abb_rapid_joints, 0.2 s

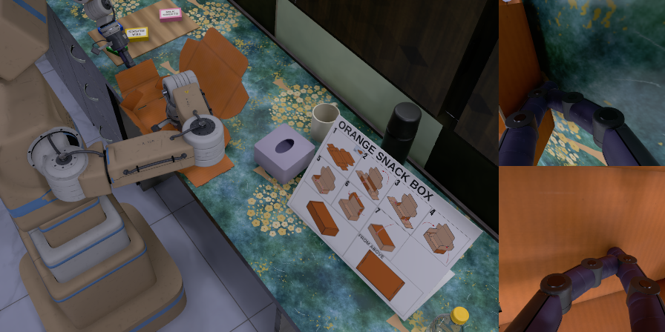R joints 92 22 -95 104 -62 -5 79, 391 -52 815, 9 38 -92, -5 92 38, 0, tips 0 25 137, 0 33 157. L joints 88 59 -95 107 -51 17 49, 394 218 827, 7 -61 -79, 5 80 -60, 0, tips 0 -24 137, 0 -32 157. Torso joints 411. Base. Camera -32 -1018 2006, 35 49 -80, 81 -58 0
T_ROB_R: MoveAbsJ [91.7,21.8,-95.0,104.1,-61.9,-4.7,79.2], vmax, fine, tool0;
T_ROB_R: g_MoveTo 0.0;
T_ROB_R: Set_thumb [0.0,25.1,136.9];
T_ROB_R: Set_index [0.0,32.6,156.6];
T_ROB_L: MoveAbsJ [87.9,59.3,-95.3,106.9,-50.6,16.5,48.8], vmax, fine, tool0;
T_ROB_L: g_MoveTo 0.0;
T_ROB_L: Set_thumb [0.0,-24.3,137.3];
T_ROB_L: Set_index [0.0,-31.5,156.7];
Set_torso [411.0];
Set_base [0.0,0.0,0.0];

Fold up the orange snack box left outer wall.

T_ROB_R: MoveAbsJ [91.4,20.3,-96.1,103.0,-62.8,-5.3,79.5], vmax, fine, tool0;
T_ROB_R: Set_thumb [0.0,31.7,131.3];
T_ROB_R: Set_index [0.0,-1.2,150.1];
T_ROB_L: MoveAbsJ [89.3,57.9,-94.0,108.7,-51.8,15.8,52.3], vmax, fine, tool0;
T_ROB_L: Set_thumb [0.0,-32.2,129.9];
T_ROB_L: Set_index [0.0,-16.5,155.7];
